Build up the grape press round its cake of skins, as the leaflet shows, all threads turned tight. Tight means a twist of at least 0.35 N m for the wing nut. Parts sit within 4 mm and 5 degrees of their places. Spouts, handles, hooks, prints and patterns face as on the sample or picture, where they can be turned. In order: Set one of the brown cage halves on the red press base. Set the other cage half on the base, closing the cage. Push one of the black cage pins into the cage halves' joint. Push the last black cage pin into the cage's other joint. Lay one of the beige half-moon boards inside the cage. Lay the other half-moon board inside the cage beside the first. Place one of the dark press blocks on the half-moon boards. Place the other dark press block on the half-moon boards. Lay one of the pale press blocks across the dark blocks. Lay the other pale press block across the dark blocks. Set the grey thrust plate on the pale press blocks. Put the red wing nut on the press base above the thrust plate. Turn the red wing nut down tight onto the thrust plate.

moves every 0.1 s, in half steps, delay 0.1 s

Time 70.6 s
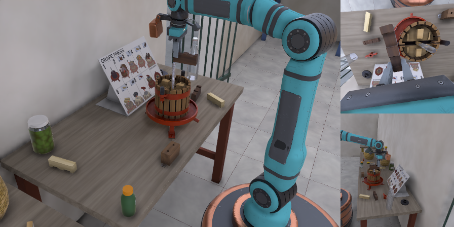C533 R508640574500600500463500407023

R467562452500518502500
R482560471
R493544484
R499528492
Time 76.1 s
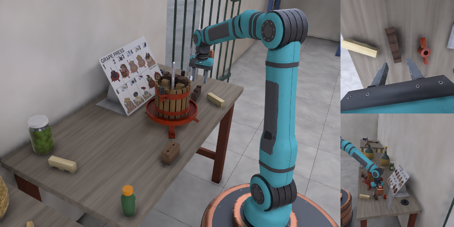C533 R542692617500600500406500535050

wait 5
R498496498
hold
hold
R498512496
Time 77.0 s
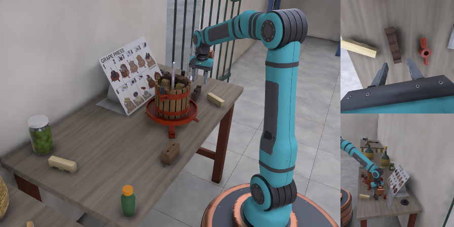C533 R542693617500600500406500535050

R498526496
R498540496
R500546498
R500542498
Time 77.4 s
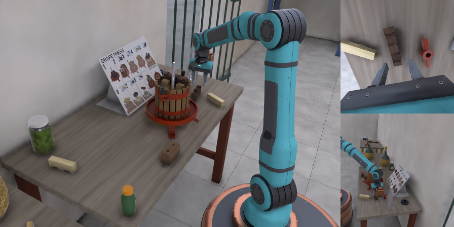C533 R541697617500600500406500535050

R500534498
R500520498
R500510498
R500502498
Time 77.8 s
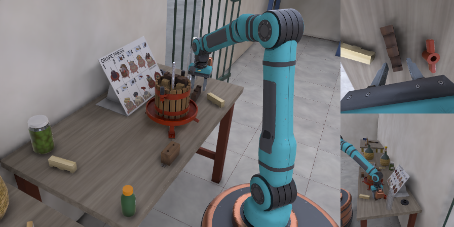C533 R541703617500600500406500535050

R500498498500500500460
R500498498500500500460
R500498498500500500460
R500498498500500500476
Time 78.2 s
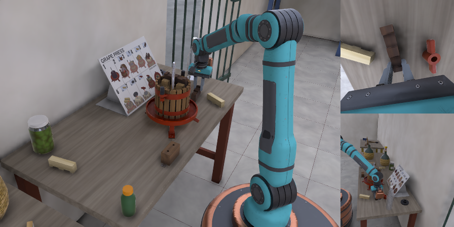C533 R541703617500600500406500535024

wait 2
R500480498
R498458496
R491422485500490500500
R484394471500478500500
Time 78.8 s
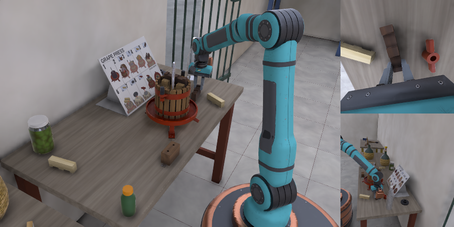C533 R541701617500600500406500535023

R475376456500466500500
R468372444500458500500
R462376435500452500500
R460380433500450500500
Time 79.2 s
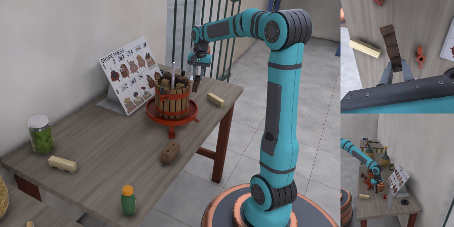C533 R538684611500600500402500521023

R460386431500450500500
R459390429500450500500
R457392427500450500500
R455392425498448500500
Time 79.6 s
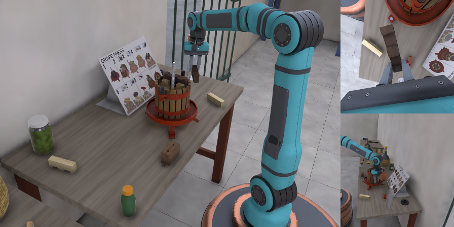C533 R532666601500600500400500493023

R453390423498448500500
R451390419498450500500
R448390414500452500500
R446392410500454502500
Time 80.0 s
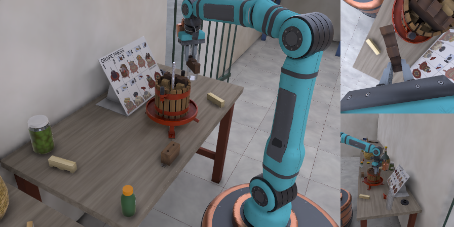C533 R524649589501600500406501465023

R440396408500458502500
R436404404498462502500
R426420399498462500500
R419438394498462500500
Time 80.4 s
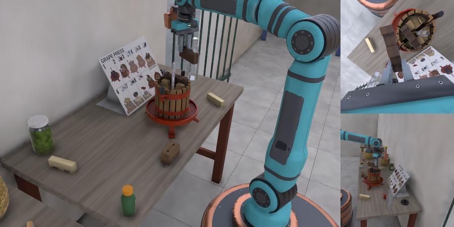C533 R515632575500600501418500443023

R415468396500458500500
R414498402500454500500
R423542419498454500500
R436578438498458502500
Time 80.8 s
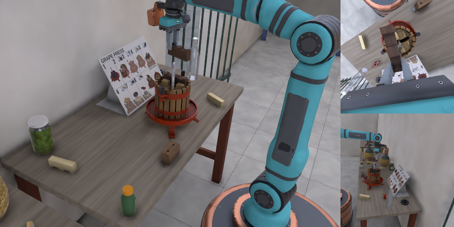C533 R502625559501600501433501426023

R458608465498470502500
R481620489498480502500
R498606504
R505584508
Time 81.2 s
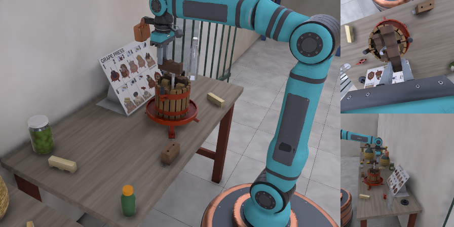C533 R493640551500600500448500414023

R506552506
R506530504
R504512502502500500500
hold
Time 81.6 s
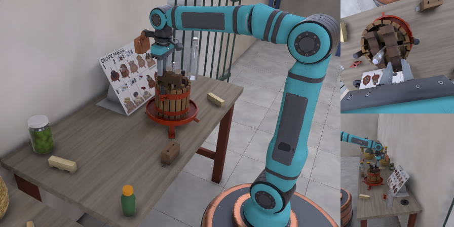C533 R494651552500600499450499413023

hold
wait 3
R502498500
R504498500
hold
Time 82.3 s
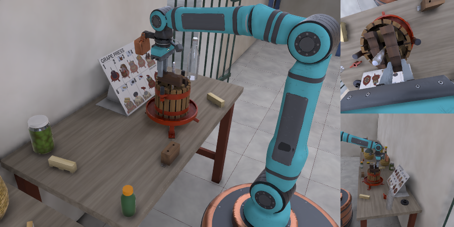C533 R494652553500600500450500413023

hold
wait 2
R502502498
R502508498
R502512498
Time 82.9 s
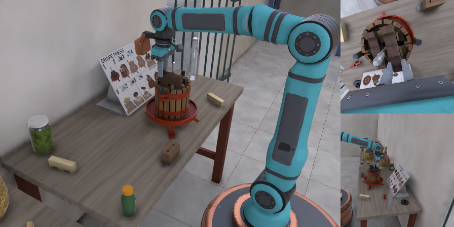C533 R494652553500600500450500413023

R502512500
R502512500
R502512500
R502514498
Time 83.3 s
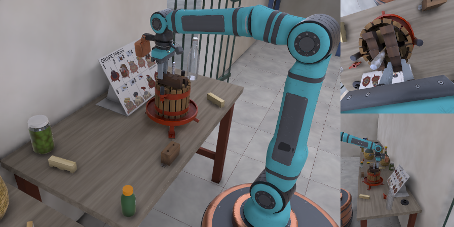C533 R494655553500600500450500413023

R502514498
R502514498
R502512498
R500512500
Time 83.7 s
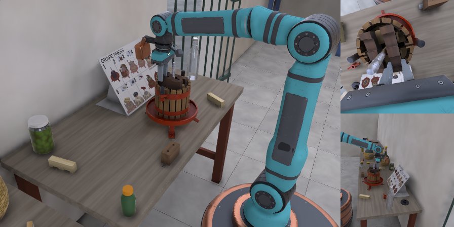C533 R494657553500600500450500413023

R500512500
hold
R502504498
hold
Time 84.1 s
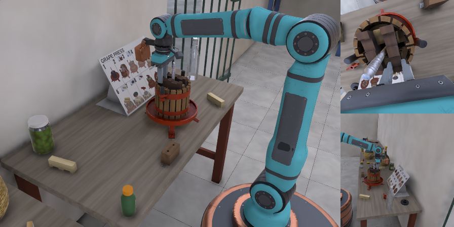C533 R494659553500600500450500413023

hold
R502500500500500500510
R502500500500500500509
hold
hold
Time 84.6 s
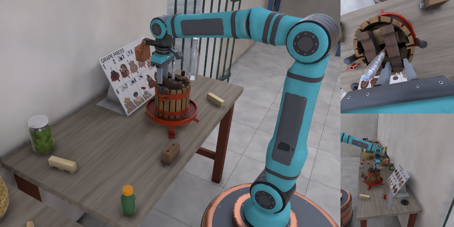C533 R494659553500600500450500413033

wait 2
R502478498
R500456496
R493430491502500502500
R477416480502498504500
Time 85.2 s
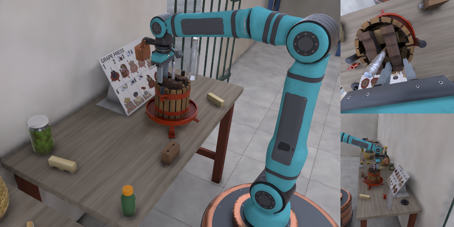C533 R494657553500600500450500413032

R449422459505498508500
R420438435507496514500
R397464417509494519500
R386484406511494521518
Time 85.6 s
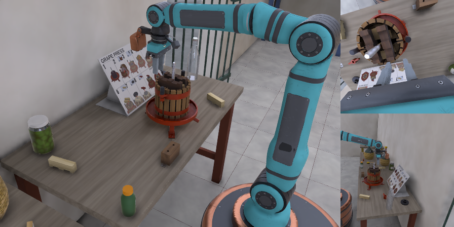C533 R488645548497600502451500413032

R382502404511494521500
R380516404511494523500
R382530404511494523500
R384540406511494523500
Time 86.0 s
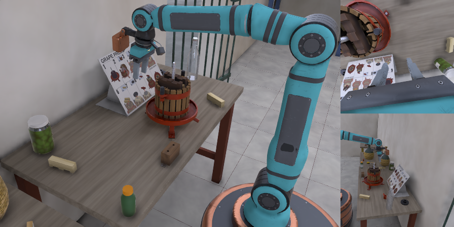C533 R469645533486599508454501411050

R386548406509494521500
R388554408509494521500
R390558409507494520500
R390558409507494518500
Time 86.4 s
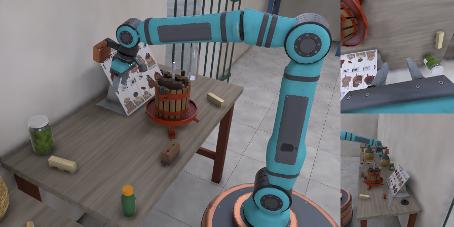C533 R451652518475596513456501410050

R390558409507494518500
R390558409507494516500
R392558409505494516500
R392558409505494516500
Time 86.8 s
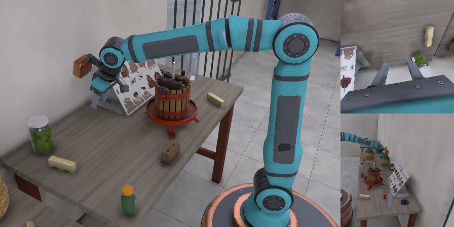C533 R433661504466592516459501409050

R392560409505494516500
R394562409505494514500
R396568411505494514500
R399574415503494514500
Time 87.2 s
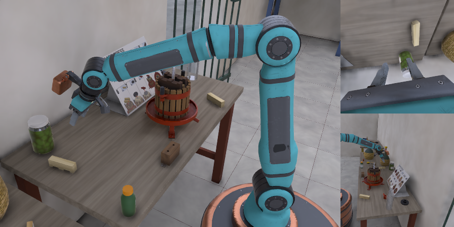C533 R415670490458589518462501408050

R411586426503494512500
R428592439501494510500
R453588459502496506500
R475576478
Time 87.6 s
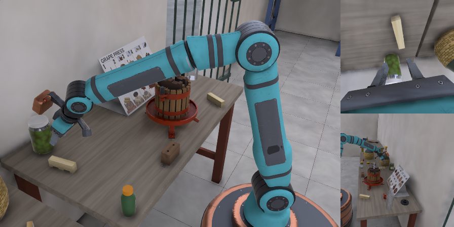C533 R400683477452586518465500406050

R493552491
R500530498
R502514500
hold
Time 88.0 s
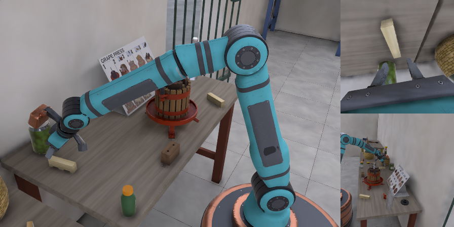C533 R397694475451585518466500406050

hold
hold
hold
R504508498
R504522498
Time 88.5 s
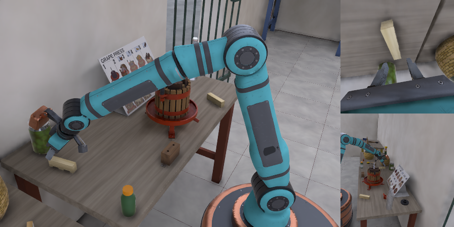C533 R397695475451585518466500406050

R504536498
R502544500
R504540500
R502532500
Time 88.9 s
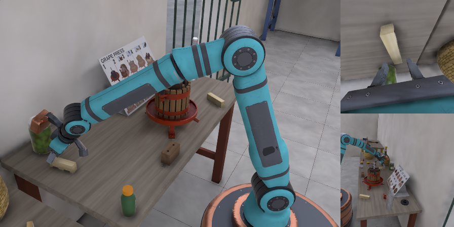C533 R397700474451585518466500406050

R502520500
hold
hold
R502498500500500502460
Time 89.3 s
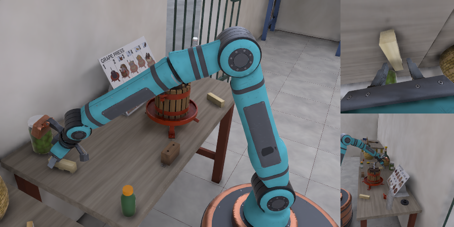C533 R397705475451585518466500406050

R502496498500500502460
R502496498500500500460
R502496498500500500475
R502496500
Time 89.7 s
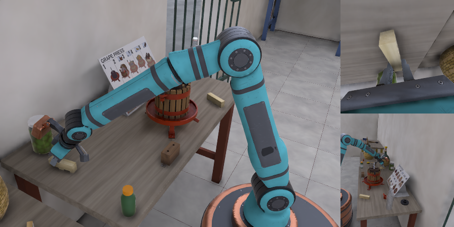C533 R397705474450585518466500406023

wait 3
R502482500
R506468502500502500500
R517452511500506500500
R537442522500514500500
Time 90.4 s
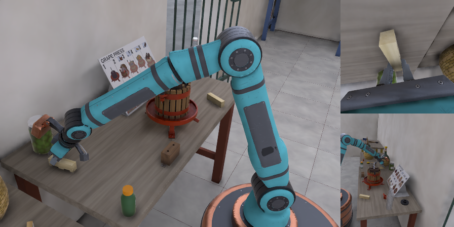C533 R397703475450585518466500406023

R562430540500526500500
R585420554500536500500
R598414565500542500500
R606412569500544500500
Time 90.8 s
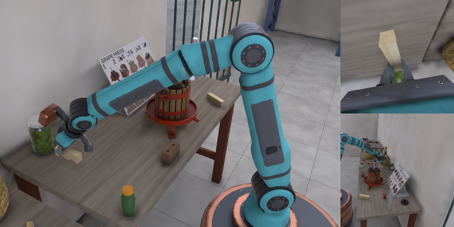C533 R405693480453585523455500411023

R610414571502546500500
R611414573502546500500
R611414573502548498500
R614414572500548498500
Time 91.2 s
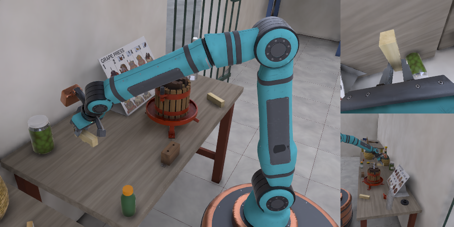C533 R422680491459585534435499424023

R614416572500548498500
R614416572500548500500
R614414572502546498500
R614414572502546498500
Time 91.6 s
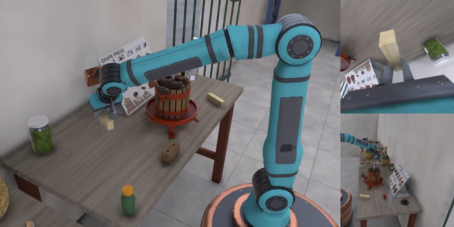C533 R439667502470585543418499443023

R614412572502546498500
R614412570500546500500
R614412570500546500500
R614412570500546498500
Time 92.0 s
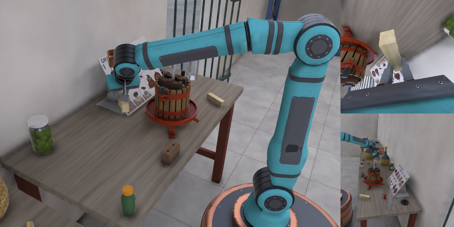C533 R456654514481585550406499466023

R612410569502544498500
R610408569502544498500
R610410569502544498500
R612414569500544498500
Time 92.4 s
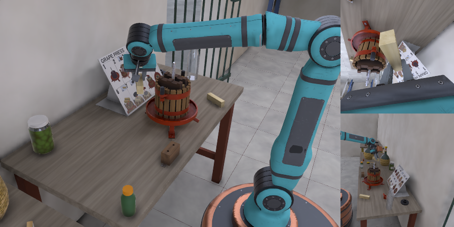C533 R474640525494585553401500489023

R615426574500544500500
R621442578500546500500
R625464584500548498500
R627484586500550498500
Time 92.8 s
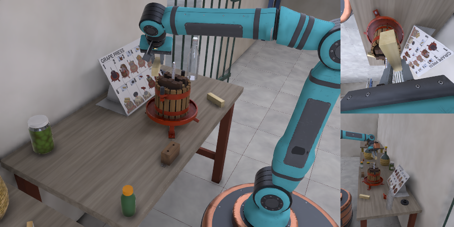C533 R492628536506585552401499513023

R621514586502550498500
R607542581502546498500
R576572567502536498500
R545594549500524498500
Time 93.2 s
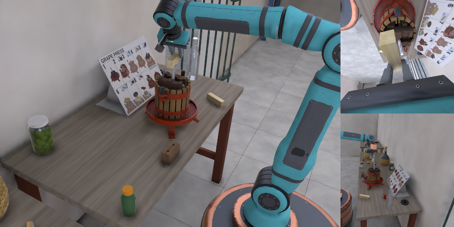C533 R510629550520585548408499539023

R516592531500514498500
R501578516
R497550508
R498530502
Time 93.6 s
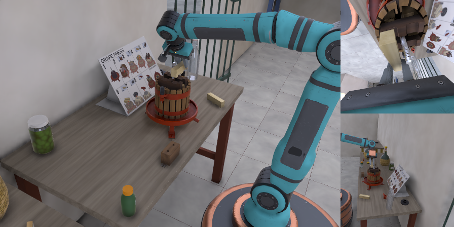C533 R515643557526585546413500549023

R496524500
hold
hold
hold
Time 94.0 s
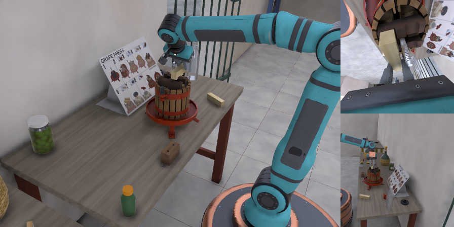C533 R516645557525585546414498550023

R502514506499496492500
R507514516499496490500
R512518527
R516516529
R516510525500498498500
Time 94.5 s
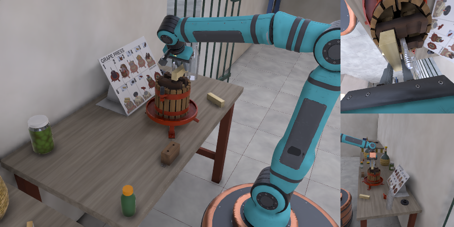C533 R516647559527585546413501549023

R513504517
R507502509
hold
hold
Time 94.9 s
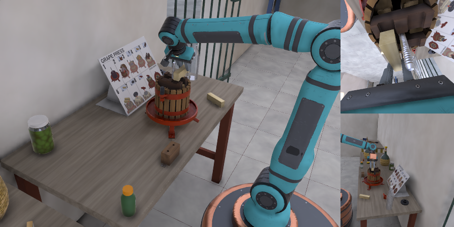C533 R518649563527584546412502548023

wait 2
R502500498
R502504498500502502500
R502508498
R502510500
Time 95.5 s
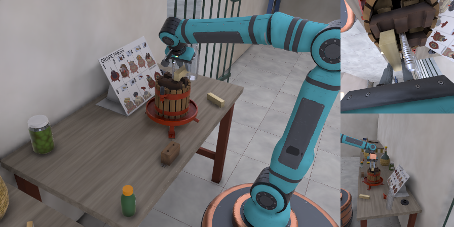C533 R518649563527584546412502548023

R502508500
hold
hold
hold
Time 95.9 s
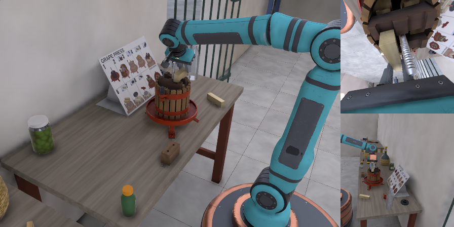C533 R518651563527585546413501549023

R500498498500500500511
hold
hold
hold
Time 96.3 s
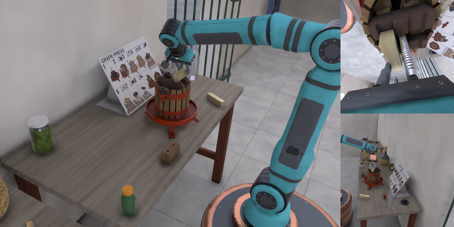C533 R518651563527585546413502549034

R502498498498500502500
R502500498489500507500
R502500498479500513500
R500502498471500518500
R500502498467500520500
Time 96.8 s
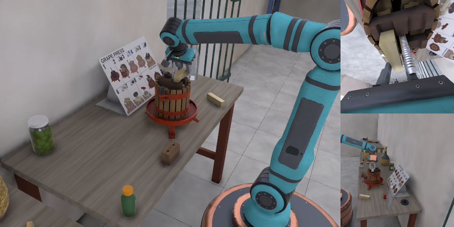C533 R518651563525587542413501549034

R500500498464500522500
R500500496464500522500
R500500496463500522500
R500498496463500520500
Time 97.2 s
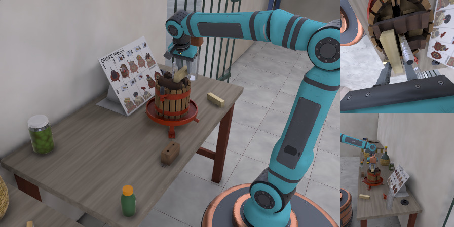C533 R518652563515596524413501549034

R500498496465500520500
R500498496469502518500
R500498496479502513500
hold
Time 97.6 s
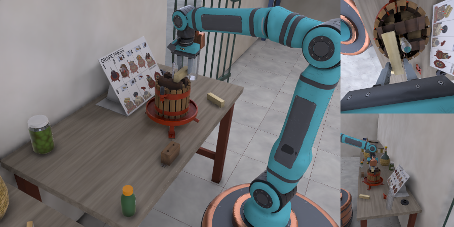C533 R518652562504600505413501549034

hold
hold
hold
R502498500500500500466
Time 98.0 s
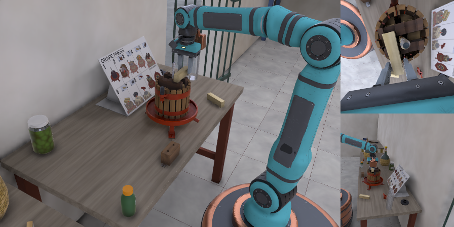C533 R518652562501600500413501549034

hold
hold
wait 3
R498494494
R495490488
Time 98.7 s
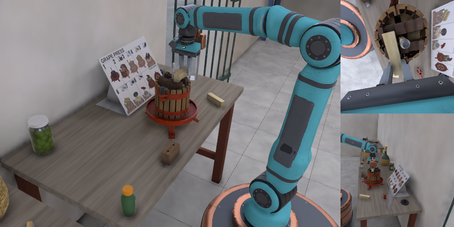C533 R518652562501600500413501549023

R491490479500502502500
R488494473
R486496471
R486498473
